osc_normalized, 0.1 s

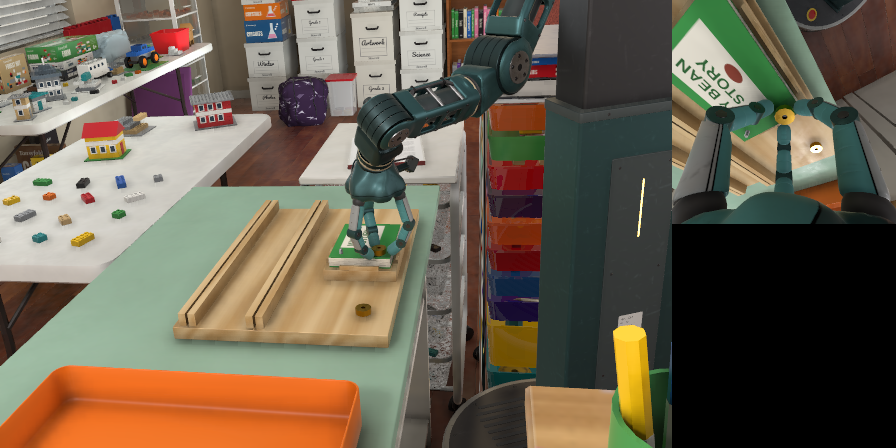R -57 408 840, 0 0 -100, -100 -1 0, 30, tips 0 -23 152, 20 11 152, -21 12 152. Base. Camera -1093 686 1340, 90 -18 -39, -23 -97 -8

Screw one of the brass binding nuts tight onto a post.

[-0.002, -0.001, 0.031, 0.000, 0.000, 0.000, 0.56, 0.000, 0.000, 0.000, 0.000, 0.000, 0.000, 0.000, 0.000, 0.000, 0.000, 0.000, 0.000]
